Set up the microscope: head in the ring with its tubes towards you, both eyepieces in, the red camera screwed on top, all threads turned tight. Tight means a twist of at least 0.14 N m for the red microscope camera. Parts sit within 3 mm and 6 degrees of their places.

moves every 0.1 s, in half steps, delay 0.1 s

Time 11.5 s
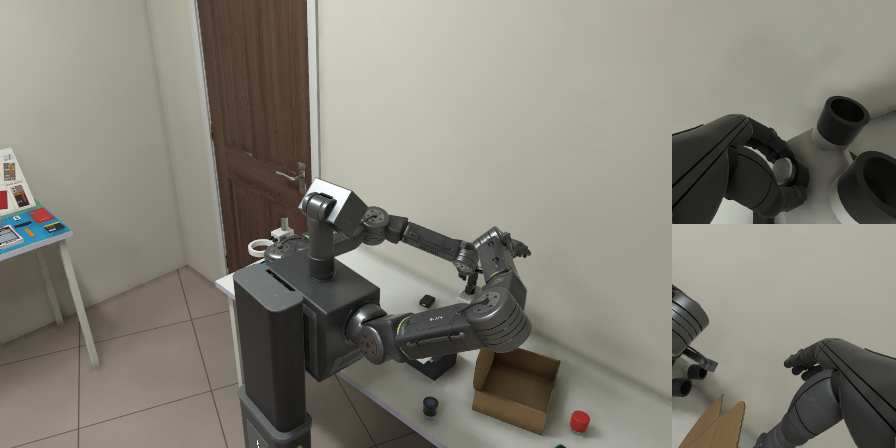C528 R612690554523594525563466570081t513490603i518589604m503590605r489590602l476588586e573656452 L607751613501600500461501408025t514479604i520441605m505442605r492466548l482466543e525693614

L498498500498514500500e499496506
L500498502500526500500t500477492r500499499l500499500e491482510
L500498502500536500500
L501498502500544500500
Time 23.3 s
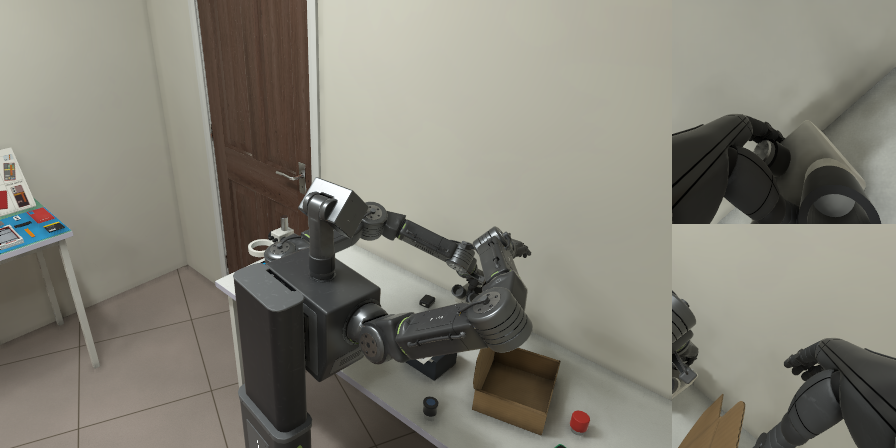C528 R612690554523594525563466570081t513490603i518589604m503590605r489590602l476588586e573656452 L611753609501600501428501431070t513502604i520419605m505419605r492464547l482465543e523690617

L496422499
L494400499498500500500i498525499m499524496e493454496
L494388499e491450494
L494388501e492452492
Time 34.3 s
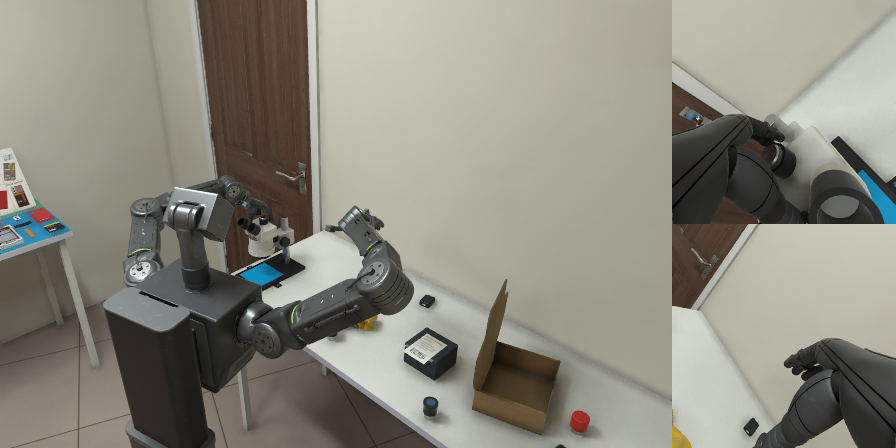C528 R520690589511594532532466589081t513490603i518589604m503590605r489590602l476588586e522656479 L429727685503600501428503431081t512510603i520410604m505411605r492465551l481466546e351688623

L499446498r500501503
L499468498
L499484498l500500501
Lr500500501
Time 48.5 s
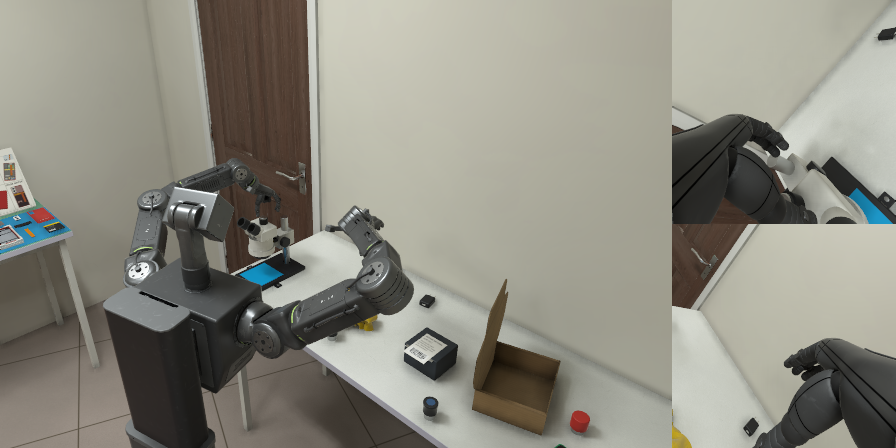C528 R520690589512594532532466589081t513490603i518589604m503590605r489590602l476588586e522656479 L439712678499600501417499445064t512499604i520423605m505422605r492467555l482467550e360681623

L587482422500546508500
L584498417500546508500
L580510414501546506500
L577522412499546504500e554504499
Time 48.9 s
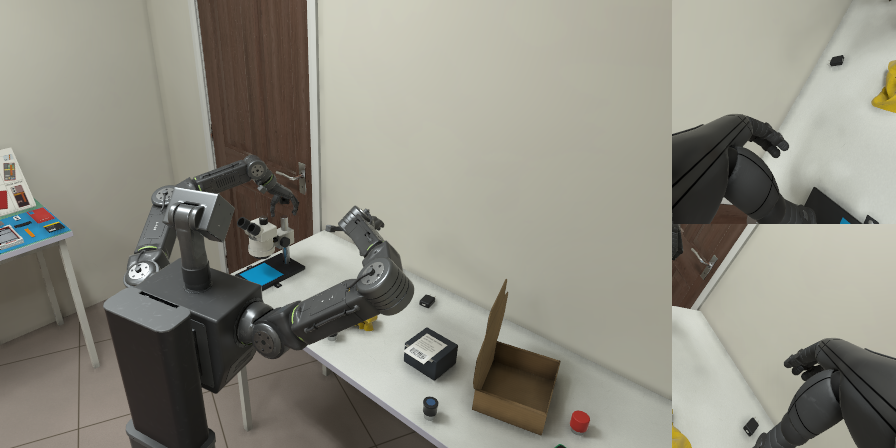C528 R520690589511594532532466589081t513490603i518589604m503590605r489590602l476588586e522656479 L455708665494600502405495469062t512498604i520424605m505423605r492467555l482467550e371679623

L573532409499546504500e554510499
L571540404497546503500e554516499
L568546399498546501500
L564552398496544501500
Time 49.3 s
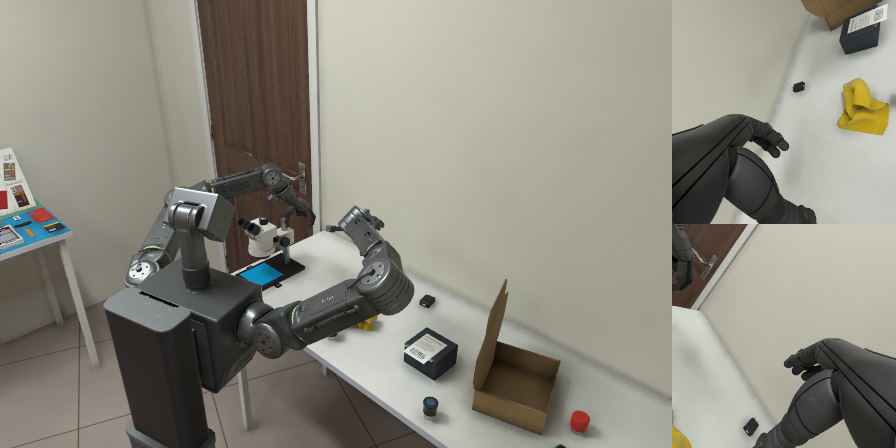C528 R520690589511594532532466589081t513490603i518589604m503590605r489590602l476588586e522656479 L468713650491600504400491496062t512498604i520424605m505423605r492467555l482467550e380680623

L560558397496544499500
L556564396496544499500
L552568397497542497500e548538495
L545574398495540497500e545542494
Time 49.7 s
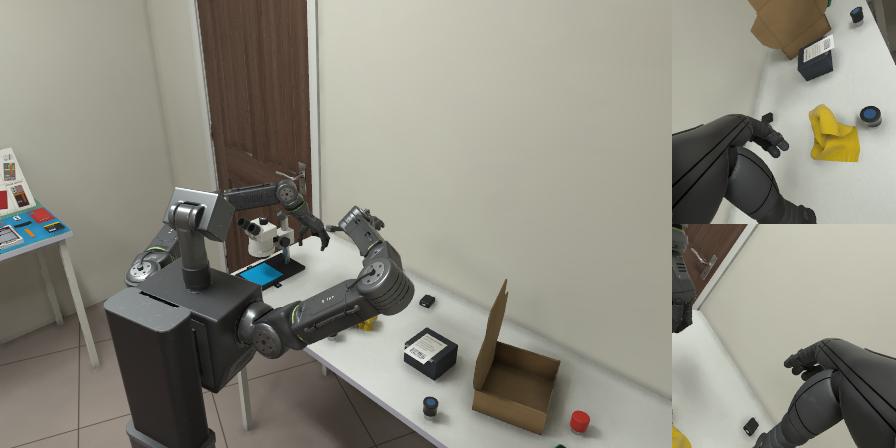C528 R520690589511594532532466589081t513490603i518589604m503590605r489590602l476588586e522656479 L479723632492600504403491523062t512498604i520424605m505423605r492467555l482467550e389686623

L540580401495538495500e541544493
L534586403495536495500
L531590407495534495500
L528592408493534494500
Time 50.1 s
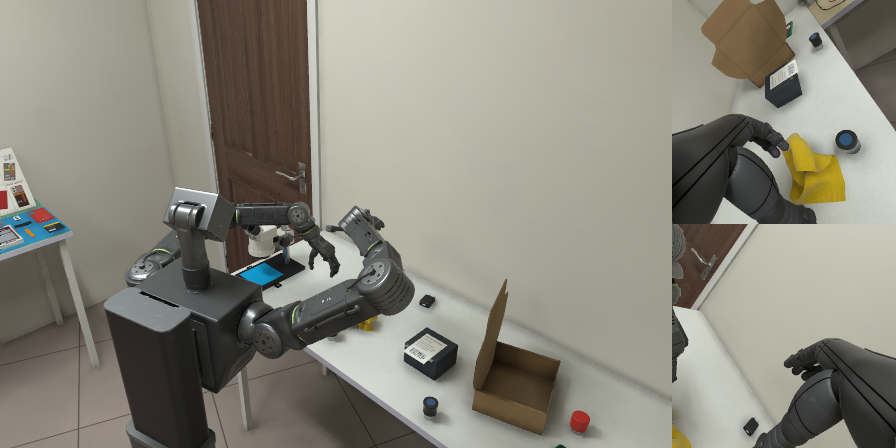C528 R520690589511594532532466589081t513490603i518589604m503590605r489590602l476588586e522656479 L487737615495600504411494545062t512498604i520424605m505423605r492467555l482467550e396693622

L527594412493532494500
L523594423495528495500
L517590438497522495500e531560481
L509576461497514495500e524544485
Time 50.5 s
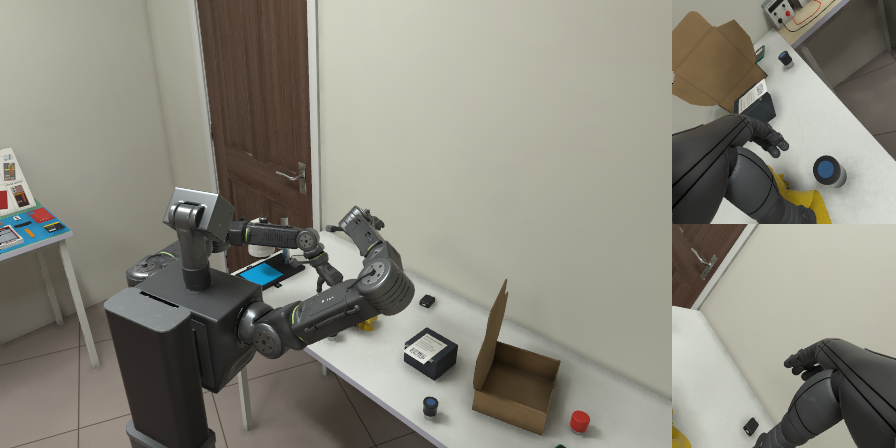C528 R520690589511594532532466589081t513490603i518589604m503590605r489590602l476588586e522656479 L493753600498600501421498562062t512498604i520424605m505423605r492467555l482467550e403704619

L503556480499508498500e515532489
L499532494
L497514497
hold
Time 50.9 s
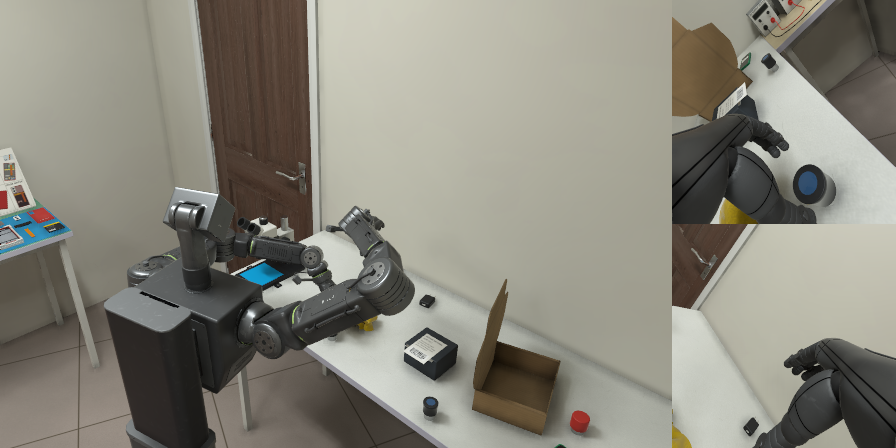C528 R520690589511594532532466589081t513490603i518589604m503590605r489590602l476588586e522656479 L495764595499600500426500567062t512498604i520424605m505423605r492467555l482467550e406711617

hold
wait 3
L498498501
hold
hold
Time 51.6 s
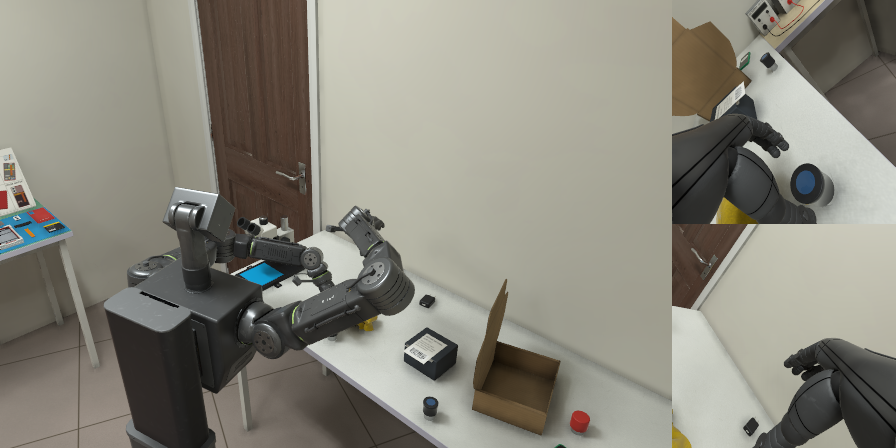C528 R520690589511594532532466589081t513490603i518589604m503590605r489590602l476588586e522656479 L495765595499600500426500567062t512498604i520424605m505423605r492467555l482467550e406711617

L496498499
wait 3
L496510499t500494500i500505500m500505500
L496524499
L496540499t500494500i500505500m500505500
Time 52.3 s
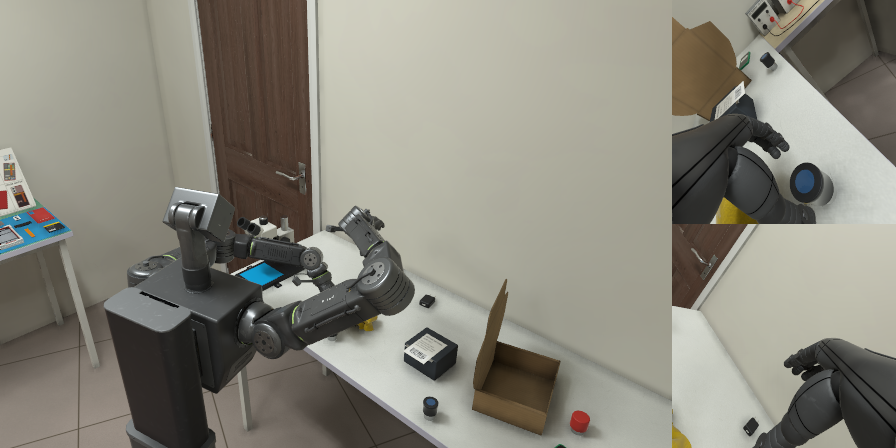C528 R520690589511594532532466589081t513490603i518589604m503590605r489590602l476588586e522656479 L494766595499600500426500567056t513495604i519427605m505426605r492467555l482467550e406711617

L496550499500500498500t500495500i500505500m500505500
L497546497t500495500i500505500m500505500
L497536497t500495500i500505500m500505500
L498520500t500496500i500505500m500505500
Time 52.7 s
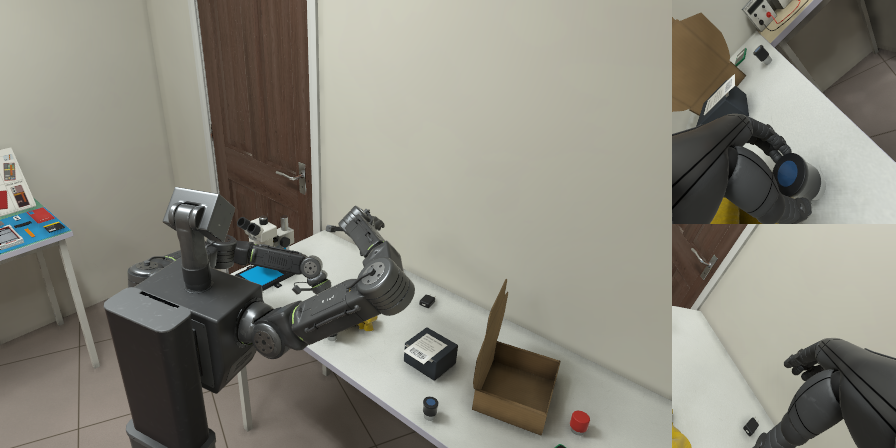C528 R520690589511594532532466589081t513490603i518589604m503590605r489590602l476588586e522656480 L494774595500600500426500567044t513489604i519433605m505432605r492467555l482467550e406716616

L498510500t500496500i500505500m500505500
Lt500496500i500505500m500505500
Lt500499500i501500500m500505500
Lt500501500i500501500m500501500
Lt501492499i500504499m500503499r500499500
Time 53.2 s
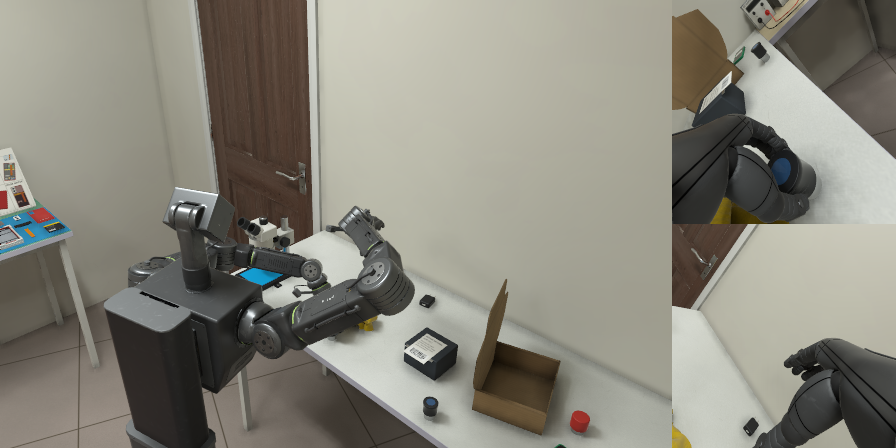C528 R520690589511594532532466589081t513490603i518589604m503590605r489590602l476588586e522656479 L494776595500600500426500567036t512486604i520437605m505438606r492467555l482467550e406718616

Lt501483497i499508499m500507498r500499498l500500498
Lt502478495i499510498m500509497r500500497l501500498
Li499510498l501500498
Lt502479495i499512498m499511497r500500498l501500498
Lr500500498l500500498
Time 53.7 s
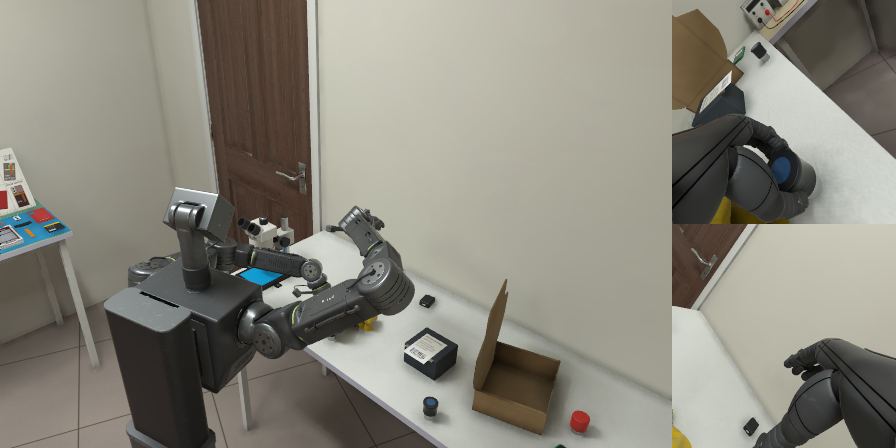C528 R520690589511594532532466589081t513490603i518589604m503590605r489590602l476588586e522656480 L494776595500600500426500567033t513484604i520438605m505439605r492466552l483467547e406718616

Lr500500498l500500498
hold
Lr500500498l500500498
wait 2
L496480499r500499499l500499499
L496460501
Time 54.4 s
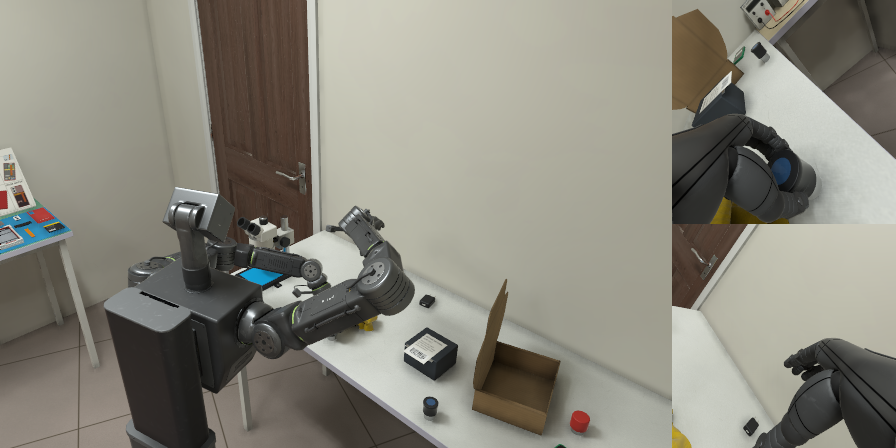C528 R520690589511594532532466589081t513490603i518589604m503590605r489590602l476588586e522656479 L494776595500600500426500567033t513484604i520439606m505440605r492467549l482467544e406718616

L488430505500500498500e488456516
L476410515503498495500
L451406533509498490500t501478495r499499499l500499499
L428414551512498486500
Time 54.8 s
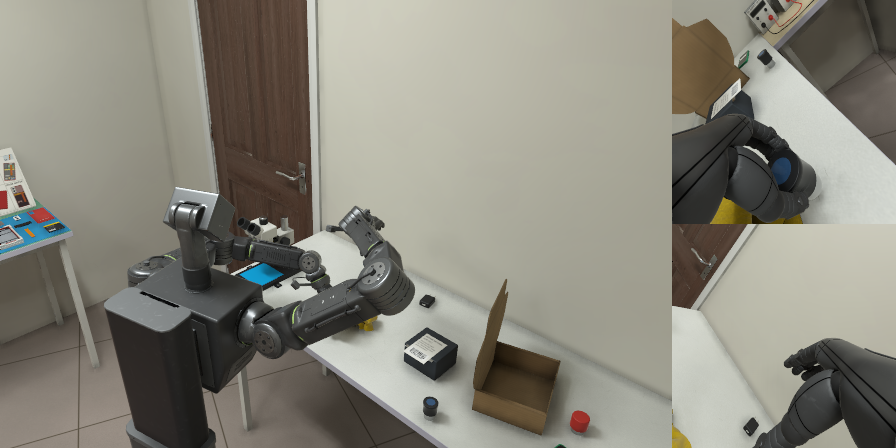C528 R520690589511594532532466589081t513490603i518589604m503590605r489590602l476588586e522656479 L493766596501600501426500567033t513484604i520439606m505439605r492466548l482466544e403712618

L410426565514498483500
L403434571517496481500e381468531
L400436573517496481500e373468523
L400438573517496481500e373472513
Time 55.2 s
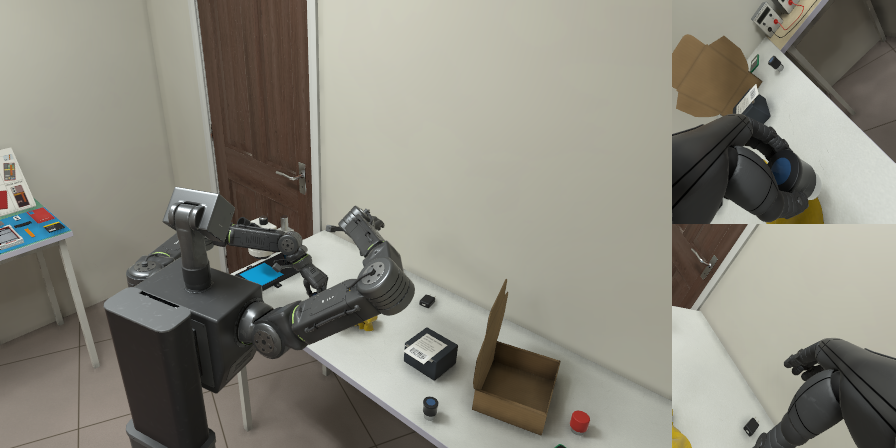C528 R520690589511594532532466589081t513490603i518589604m503590605r489590602l476588586e522656479 L480753606511599509425502566033t512484604i520439606m505439605r491465547l482465543e386705625

L402440573517496481500e378480503
L402440573517496481500e382484494
L400440573517496481500
L400440573517498481500
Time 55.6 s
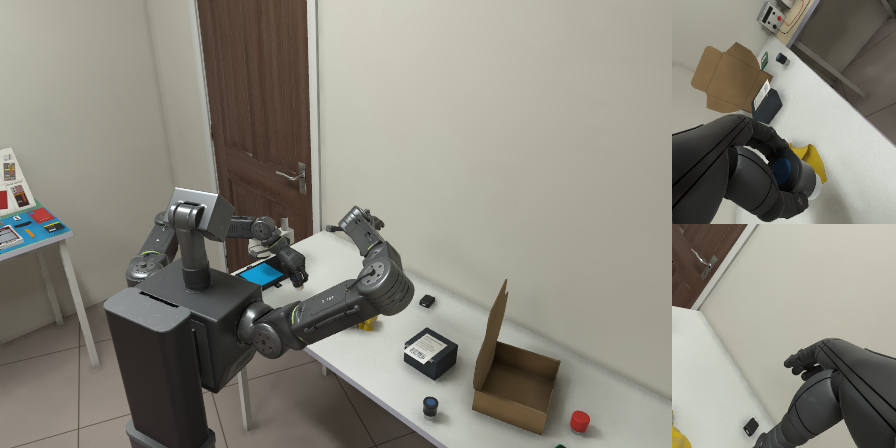C528 R520690589511594532532466589081t513490603i518589604m503590605r489590602l476588586e522656479 L464742619522596520423504564033t512484604i520439606m505439605r491465547l482465543e364700626

L400440573517498481500
L402440573517496481500
L402440573517496481500
L402440573517496481500e415498461
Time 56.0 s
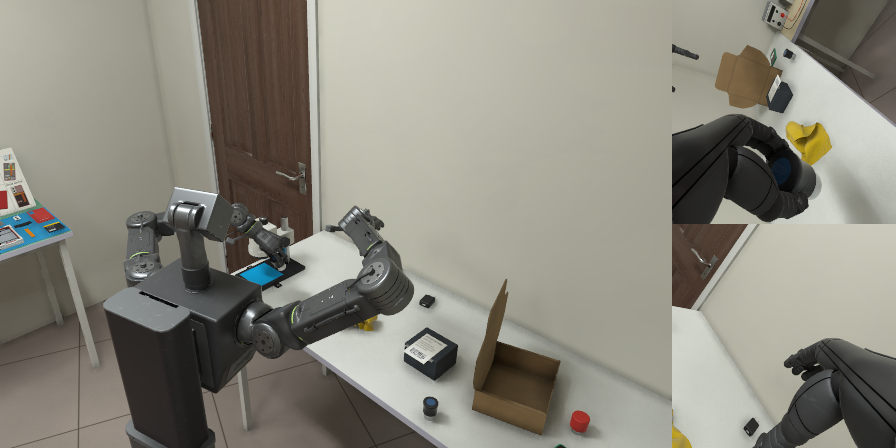C528 R520690589511594532532466589081t513490603i518589604m503590605r489590602l476588586e522656479 L447732632532590530423507563033t512484604i520439606m505439605r491465547l482465543e344700622

L402440573519496482500e422494458
L402440573519496482500e428494458
L402440573517496481500e436498458
L406442572517496481500e447498463
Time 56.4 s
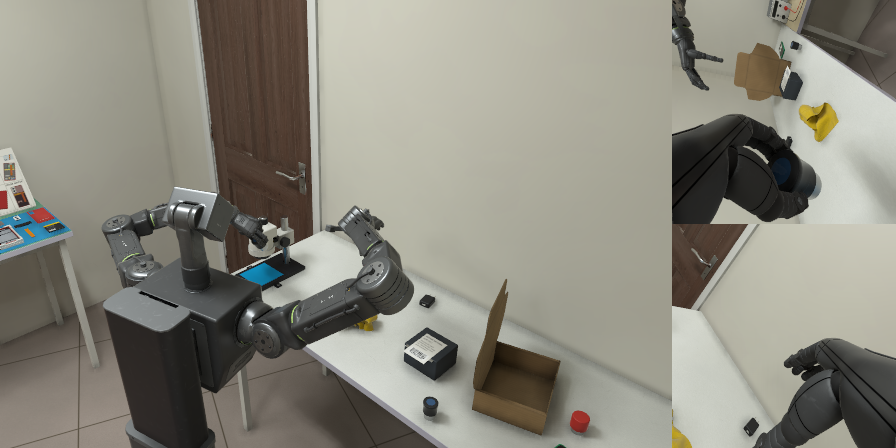C528 R520690589511594532532466589081t513490603i518589604m503590605r489590602l476588586e522656480 L431721645541582539422509562033t512484604i520439606m505439605r491465547l482465543e330699614

L419456573515496481500
L438472569514496485500
L470496557511498490500
L497514538
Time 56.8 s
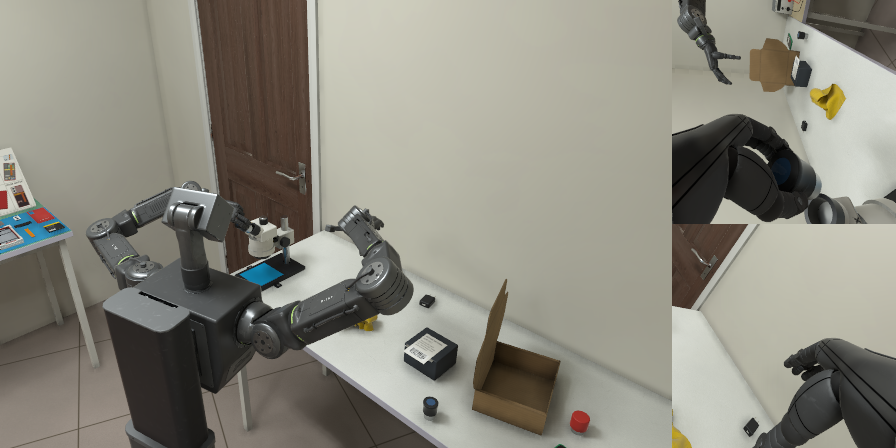C528 R520690589511594532532466589081t513490603i518589604m503590605r489590602l476588586e522656480 L416713658549573547422513562033t512484604i520439606m505439605r491465547l482465543e322699609

L508516518
L507510506
hold
hold
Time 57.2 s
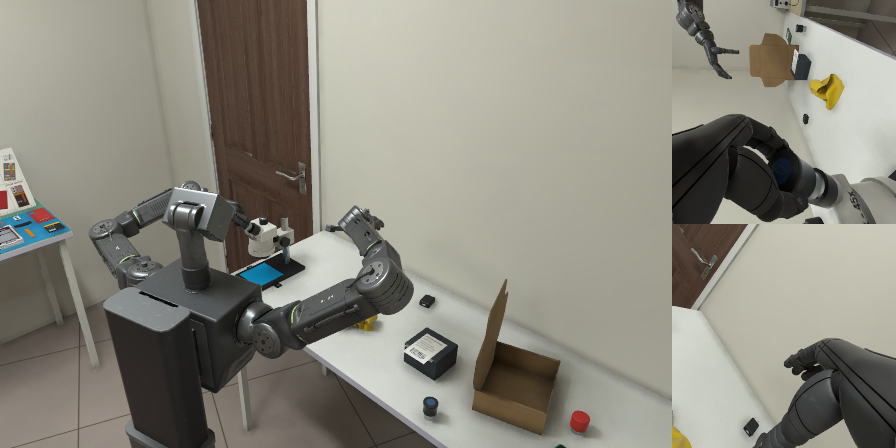C528 R520690589511594532532466589081t513490603i518589604m503590605r489590602l476588586e522656480 L416715663550571549422512562033t512484604i520439606m505439605r491465547l482465543e323700610

hold
hold
hold
L501498496
L503498497
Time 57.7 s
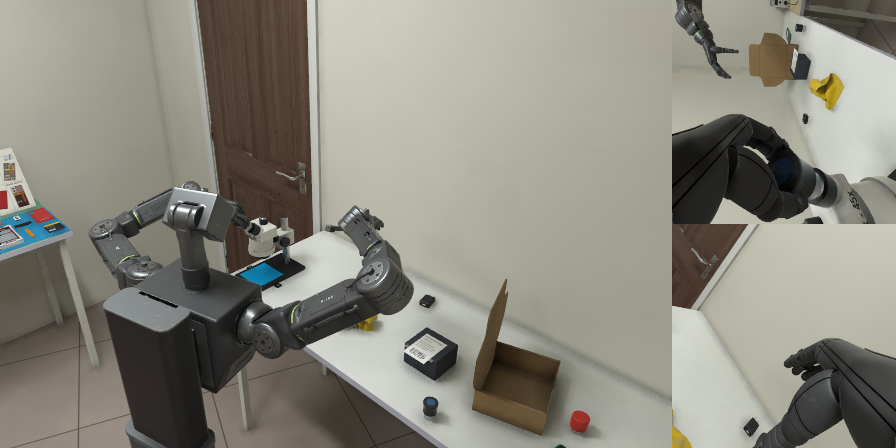C528 R520690589511594532532466589081t513490603i518589604m503590605r489590602l476588586e522656480 L416715663550571550422512562033t512484604i520439606m505439605r491465547l482465543e323700610

hold
L501498496
hold
Li498512497m501510497r500499500
hold
L500496498
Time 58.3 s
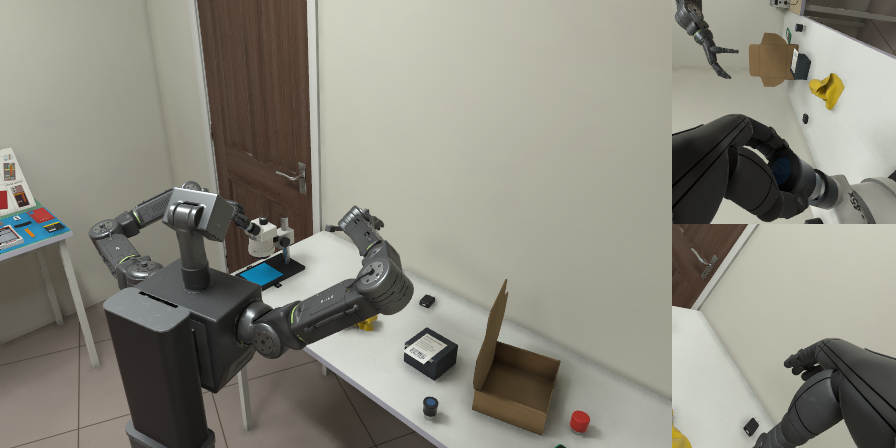C528 R520690589511594532532466589081t513490603i518589604m503590605r489590602l476588586e522656480 L417715663550571550422512562033t512484604i520439606m505439605r491465547l482465543e323700610

L502496499498502500500
L504498499
L504502501
L505506503
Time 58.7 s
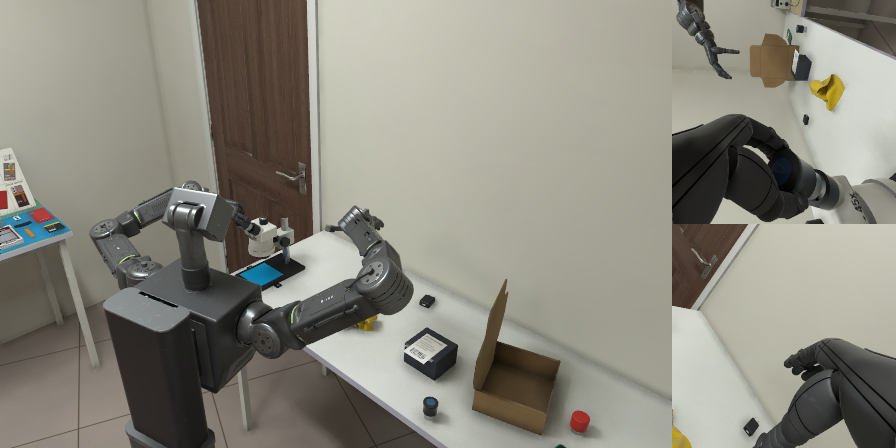C528 R520690589511594532532466589081t513490603i518589604m503590605r489590602l476588586e522656480 L417715663551571549423513562033t512484605i520439606m506439606r491464547l482465543e324701611

L507508504
L507508504
L507508504
L507508504
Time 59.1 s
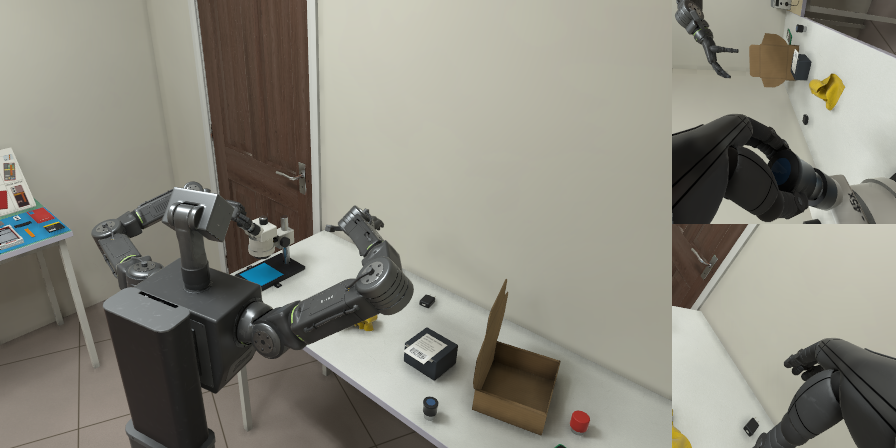C528 R520690589511594532532466589081t513490603i518589604m503590605r489590602l476588586e522656480 L418716664551571548423513562033t512484605i520439606m506439606r491464547l482465543e325701611

L507508504
L507508504
L507508504
L507508504
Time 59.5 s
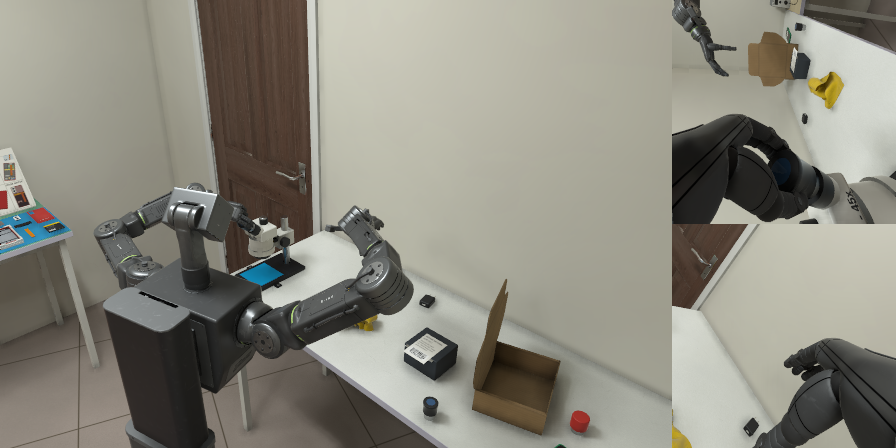C528 R520690589511594532532466589081t513490603i518589604m503590605r489590602l476588586e522656480 L419718665551571548423513562033t512485605i520439606m506439606r491464547l482465543e326702612

L505508503
L505508505
L505506503
hold
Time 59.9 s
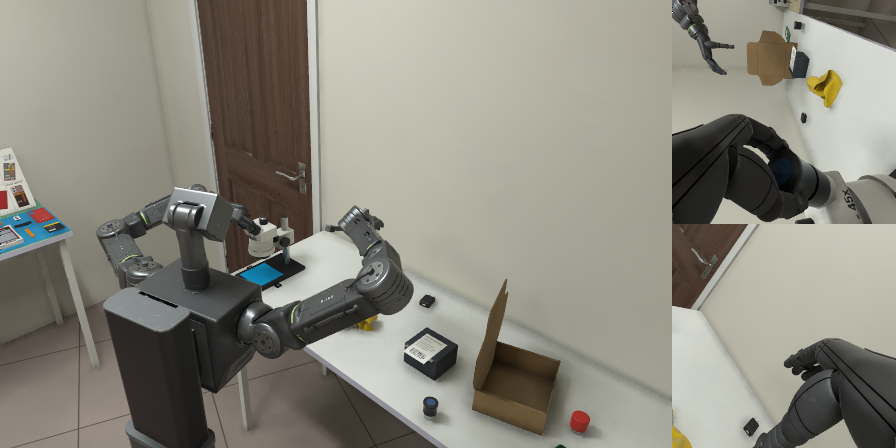C528 R520690589511594532532466589081t513490603i518589604m503590605r489590602l476588586e522656480 L421720667551571548423513562033t512485605i520439606m506439606r491464547l482465543e327702613

L500500498
Lt503478494
hold
Lt503480495i498510497m499509497
L500500498499498498500t501491499i499505499m500504499
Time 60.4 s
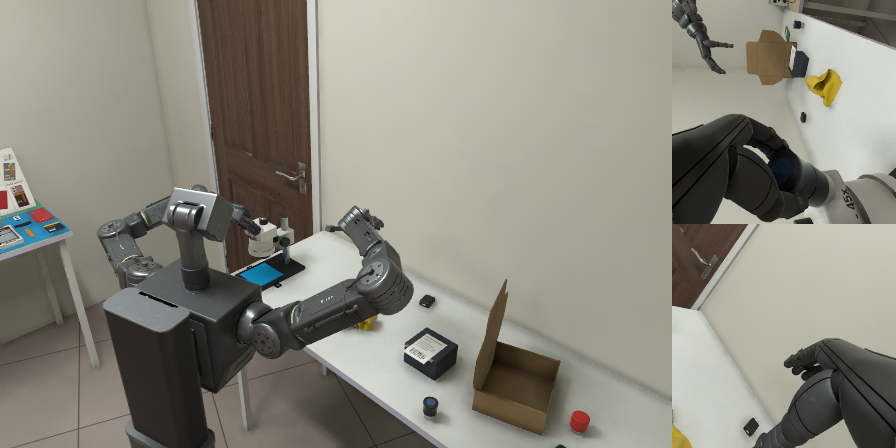C528 R520690589511594532532466589081t513490603i518589604m503590605r489590602l476588586e522656480 L421720667551571549423513562033t513484604i520439606m506439605r491464547l482465543e328702613

L500500498497496497500t499500500i501500500m501500500
L500500498497496497500t499501500i500499500m501499500
Lt500501500i500498500m500498500
Lt500502500i500498500m500498500
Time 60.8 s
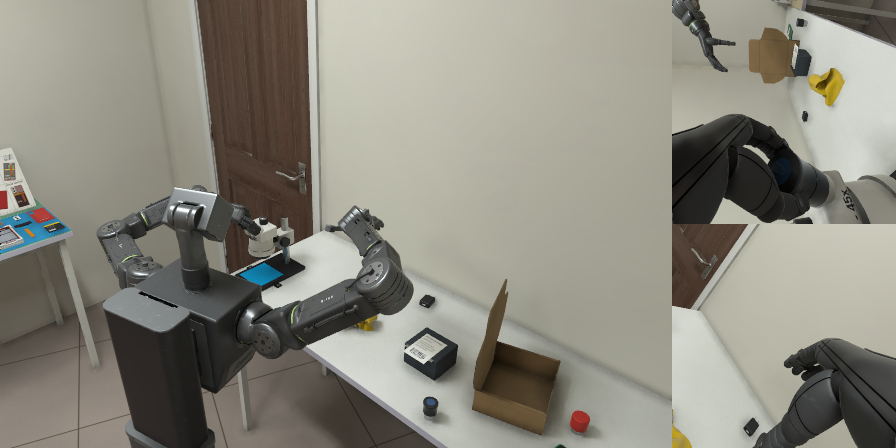C528 R520690589511594532532466589081t513490603i518589604m503590605r489590602l476588586e522656480 L421720667551571548422515561036t512486605i520438605m506438606r491464547l482465543e328703613

Lt500503500i500496500m500496500
Lt500508500i500491500m500491500r500500501l500501503
Lm499491500r500502505
Lt500504500r500501504l501502505
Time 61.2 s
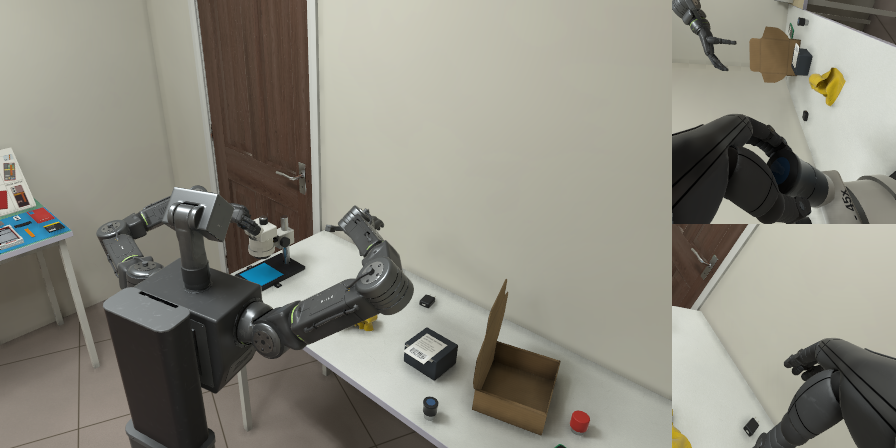C528 R520690589511594532532466589081t513490603i518589604m503590605r489590602l476588586e522656480 L421720667551571548422515560045t512490605i520433606m506433606r491464547l482465543e327703613

Ll500500503
Lr500501503l500500502
Ll500500501
Lr500501503l500500501
Ri501500500r500489501l500497502
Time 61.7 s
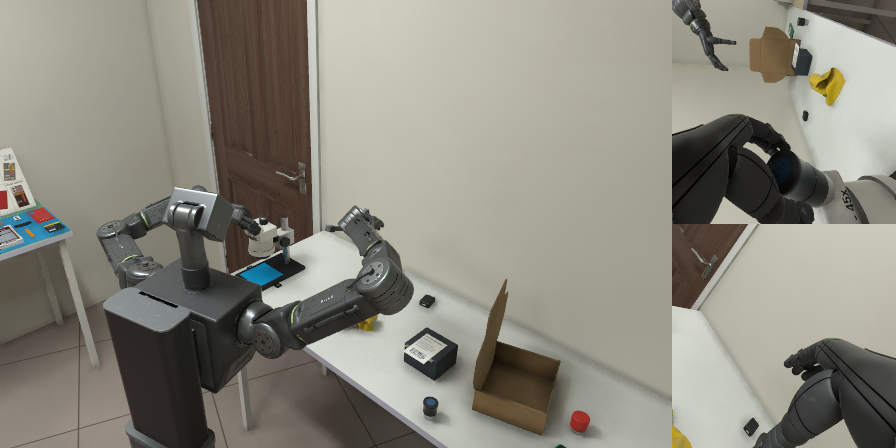C528 R520690589511594532532466589081t513490603i518589604m503590605r489590602l476588586e522656480 L421720667551571548422515560054t512494605i520428605m505427606r492466554l482467548e327703613

Rm501500500r500467495l501480506 Ll501500501
Ri502500500m502500500r501449473l505453495
Rr502458459l506450470
Rr502481461l504470461
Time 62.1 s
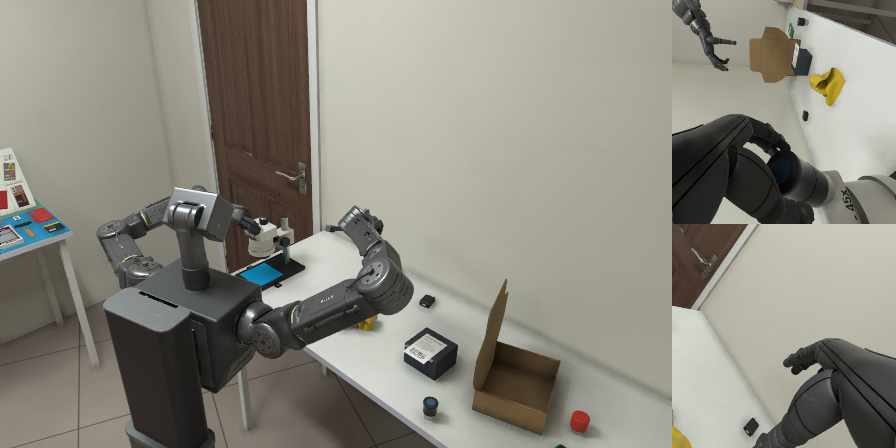C528 R520690589511594532532466589081t513490603i519589604m505590605r490543586l480550588e522656480 L421720667551571548422515560054t512494605i520428605m505427606r492467555l482467549e327703613

Rr501496482l501493473
Rl500501489
Rt500501500i500497501m500499500r500500497l500501495 Lt500501500i500498500m500499500
R505508489500498500500t500506501i500492501m500493500 L492488492t500505500i500495500m500495500
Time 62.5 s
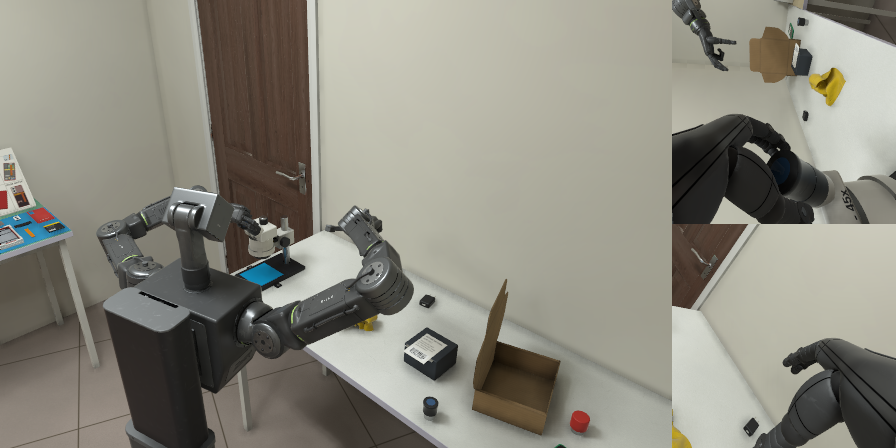C528 R520690589511594532532466589081t513489603i520589604m505590605r492533559l482533552e522656480 L421720667551571548422515560055t512494605i520428605m505427606r492467555l482467549e327703613

R512520474498496500500t500509501i500493501m500488500 L484476482i500495500
R526538453494492501500t500508501i500495500m500489500 L472458471499496498500
R535554430492488500500t500506500i500496500m500495500 L467444459495490497500
R545568414489486502500t500504500i500496500m500498500 L472446462487478495500
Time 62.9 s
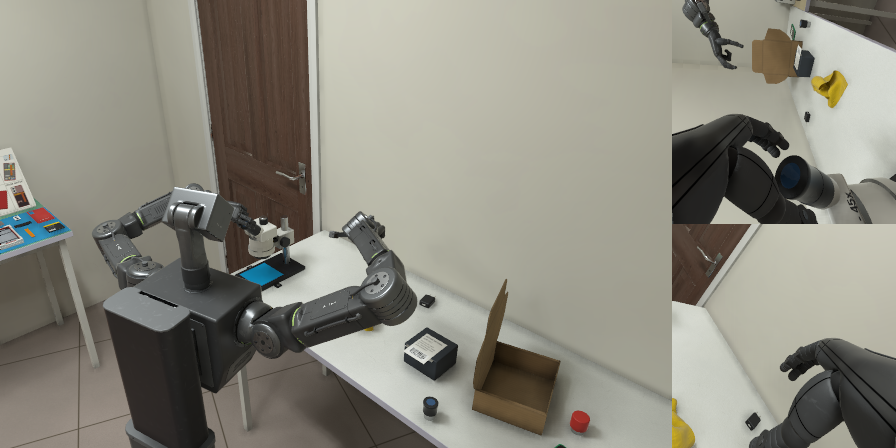C528 R523695584511595530529468590068t513499605i520580605m505578605r492534556l482533550e524660476 L418716664551571549421516559064t512499605i520423605m505422606r492467555l482467549e325702611

R550576405487484501500t500507501m500496500 L487462470481470493500
R549580409487484501500t500501500m500499500e540748469 L500478484477466492500
R545580416485482501500e522768501 L505484489477466492500
R545580416485482501500e490730506 L506486491477464492500
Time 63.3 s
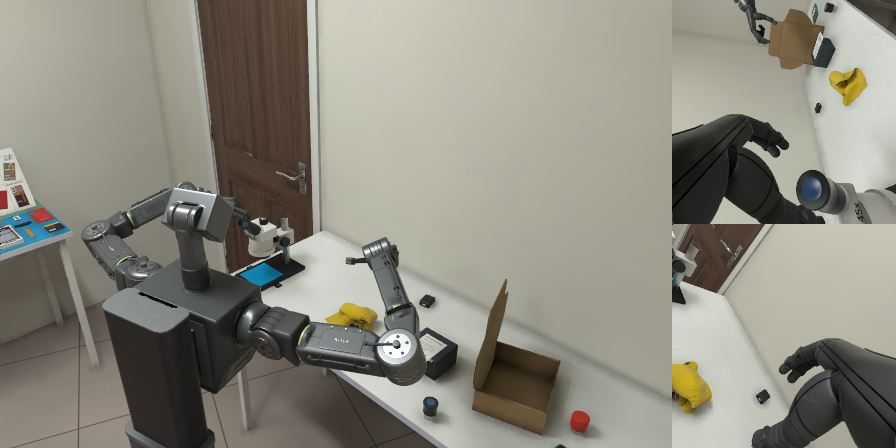C528 R531707569507596526520473594060t513503605i520577606m505575605r492534556l482533550e531690465 L415710659545575549413525543064t512499605i520422605m505422606r492467555l482467549e320700607

R547582406485484501500e461662482 L504484491478462490500
R550584397485484501500e446606458 L501484488478462490500
R553586393484484500500e442566441 L499482485478462490500
R554586396484484500500e444532433 L503482486476460490500
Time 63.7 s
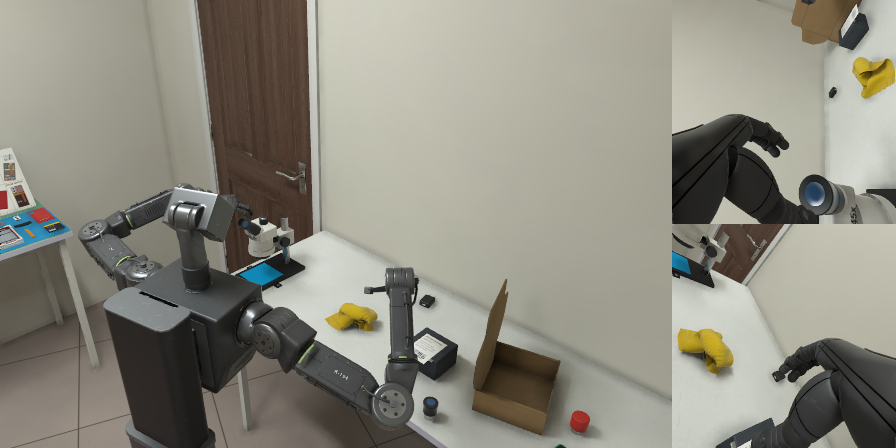C528 R539722553504598519510480598062t513502604i520577606m505576605r492534556l482533550e527725464 L416708658538579548407533518064t512499605i520422605m505422606r492467555l482467549e318698605

R555586398484484500500e449510432 L505484489476460490500
R555584400484484500500e454494435 L504486491476460490500
R553584400484484500500e459482441 L504484491476460490500
R551582399485482501500e464468444 L503482488476460490500
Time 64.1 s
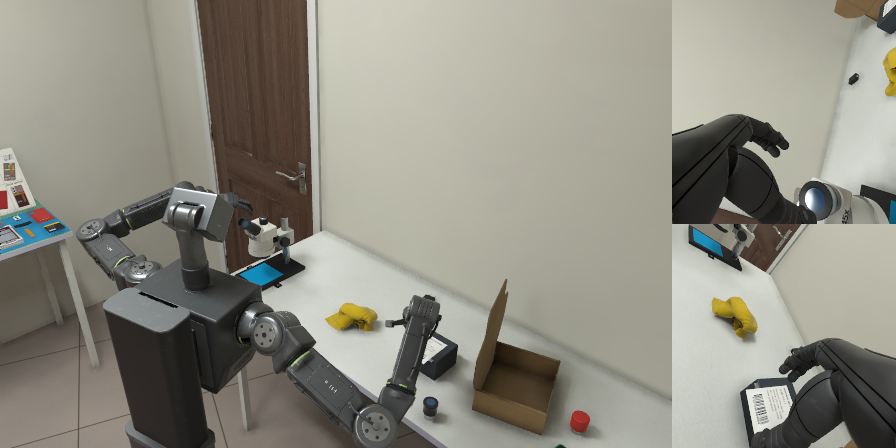C528 R548737536501599511500489599062t513502604i520577606m505576605r492534556l482533550e518730452 L417705656531584544408539491064t512499605i520422605m505422606r492467555l482467549e317697605

R553584400485482501500e472466454 L503480486475460492500
R550582405486484499500e479478468 L504478484475460492500
R544584418488486499500e484494482 L506474483476460490500
R532580438490490500500 L507470481476460490500
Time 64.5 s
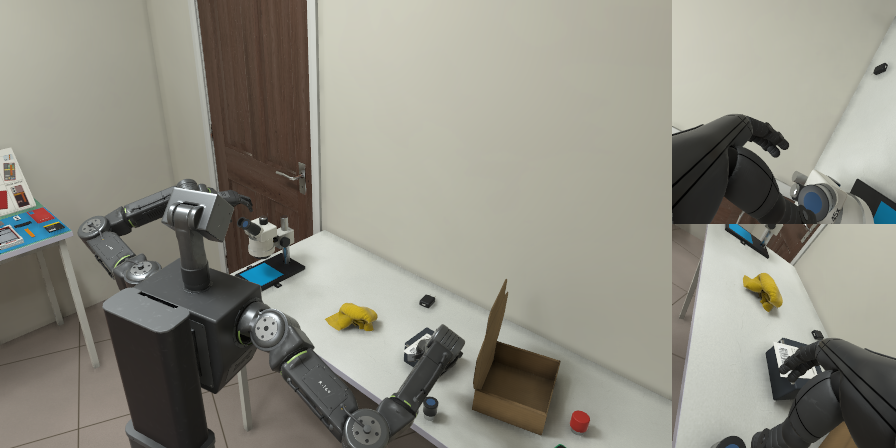C528 R557751519500600504490496599062t513502604i520577606m505576605r492534556l482533550e512725444 L417702654526589538416540464064t512499605i520422605m505422606r492467555l482467549e319696606

R517568463 L506464477476460490500
R506548483 L507460473475462492500e524474518
R501526494 L507456471477464492500e525466516
L507460471481470493500e527470517
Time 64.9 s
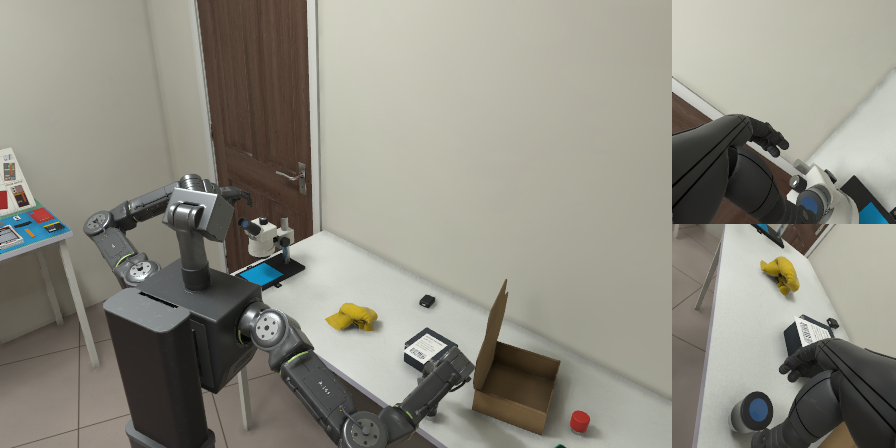C528 R561763513500600500486500599062t513502604i520577606m505576605r492534556l482533550e510727443 L419696650523592531430538440064t512499605i520422605m505422606r492467555l482467549e322693609

L506468477487476495500
L502478484491484496500
L500488492
hold
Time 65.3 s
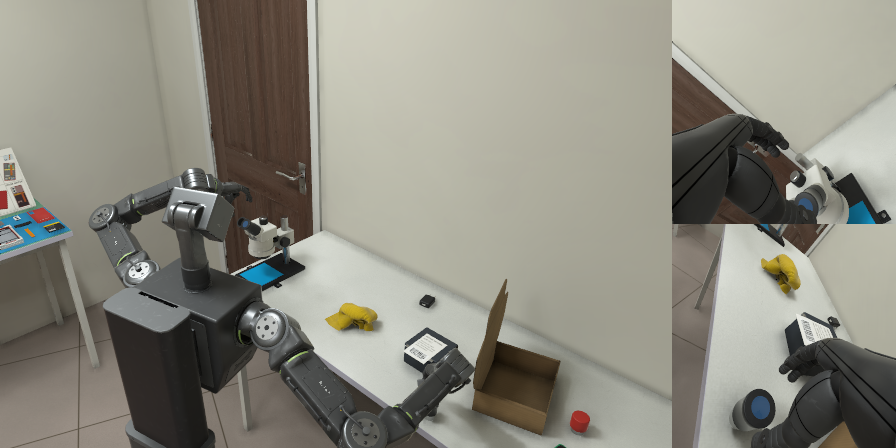C528 R561764513500600500486500599062t513502604i520577606m505576605r492534556l482533550e510726443 L420691646522594526440534428064t512499605i520422605m505422606r492467555l482467549e327688611

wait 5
L496500499
hold
hold
hold
R498512500t500505500i500496500m500495500
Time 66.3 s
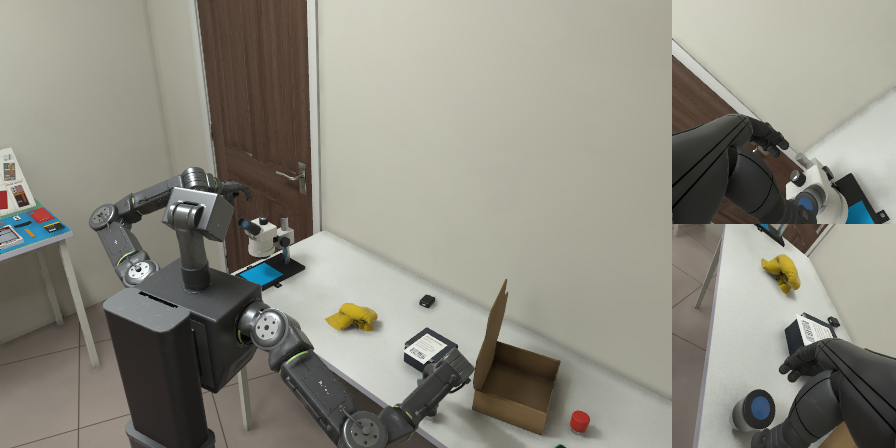C528 R561763513500600500486500599062t513502604i520577606m505576605r492534556l482533550e510727443 L420691646522594526440534427064t512499605i520422605m505422606r492467555l482467549e327688611

R498528500
R499546498t500505500i500496500m500495500
R499554498500500500500t500505500i500496500m500495500
R499552498t500505500i500496500m500495500
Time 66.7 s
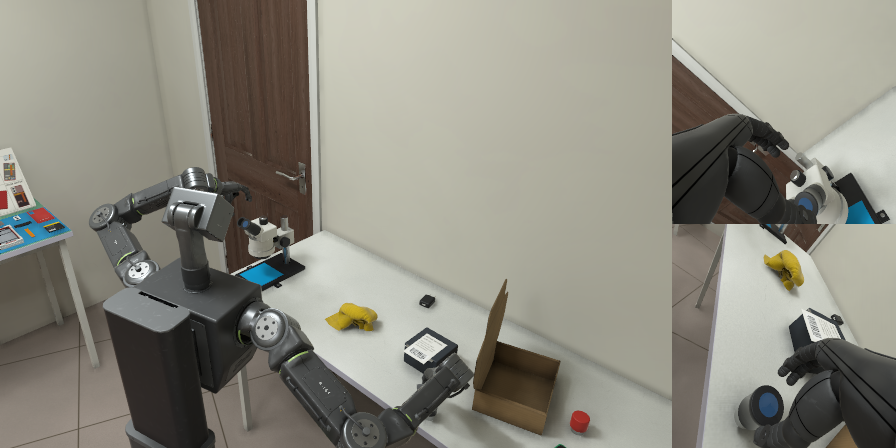C528 R561769513500600500486500599052t513507604i520573606m505571605r492534556l482533550e510727443 L420691646522594526440534427064t512499605i520422605m505422606r492467555l482467549e327688611

R498540500t500504500i500496500m500495500
R496524499t500504500i500495500m500495500
Rt500504500i500495500m500495500
Rt500504500i500495500m500495500
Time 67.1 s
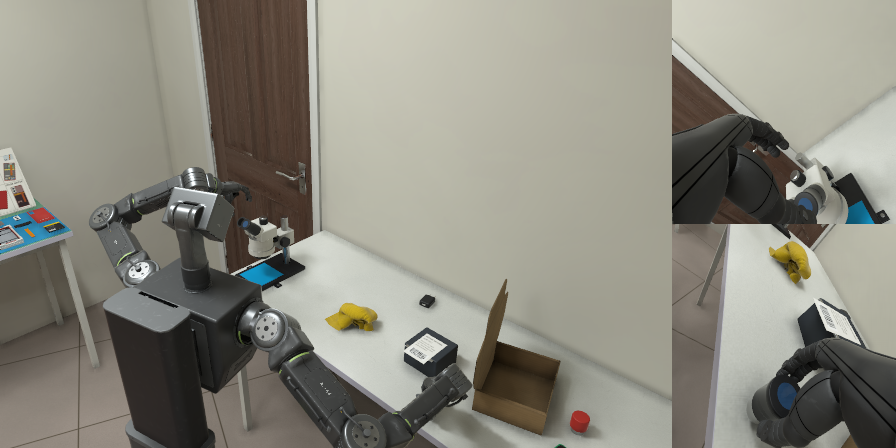C528 R561776513500600500486500599041t513512604i520567606m505564605r492534556l482533550e509729444 L420691646522594526440534427064t512499605i520422605m505422606r492467555l482467549e327688611

Rt500504500i500495500m500495500
Rt500499500i500495500m501500500
Ri500494500m500501500
Rt500501500i500499500m500498500
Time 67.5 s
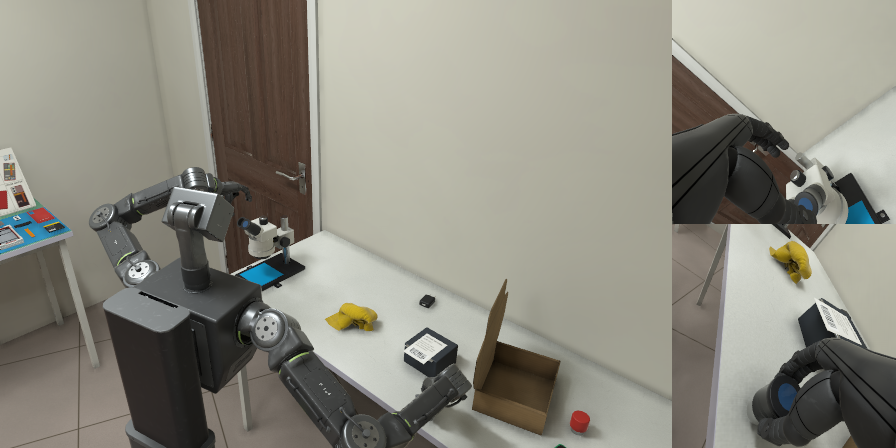C528 R560776513500600500486500599037t513513605i520561606m506562606r492534556l482533550e509730444 L420691646522594526440534427064t512499605i520422605m505422606r492467555l482467549e327688611

Rt500511499i500497499m500494499r500500499
Rt501518497i499494498m500491497r500500497l501500498
Rt501515498i499495499m500494498
Rt501516497i499493499m500493498l501500498
Rr500500498l500500498
Rm499492497r500500498
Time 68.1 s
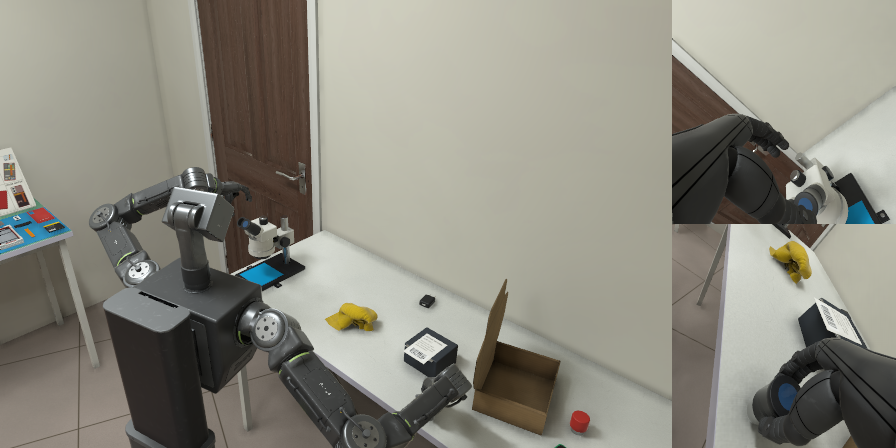C528 R561776513500600500486500599033t513515605i520560605m506561606r492534553l483533547e509730444 L420691646522594526440534427064t512499605i520422605m505422606r492467555l482467549e327688611

Rt501516497i499492498r500500498l500500498
Rm500491497r500500498
Rt501517496r500500498l500501498
Rr500500498
